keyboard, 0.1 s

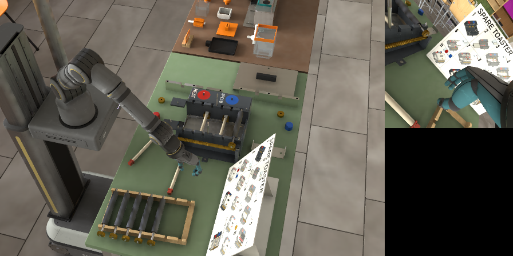R -54 1327 917, -13 99 2, 97 13 -22, 31, tips 12 18 104, 17 62 106, 3 62 105. Base. Camera 1458, -2 77 64, 100 3 0

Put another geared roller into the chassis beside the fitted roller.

> a18 f1 s23 j1
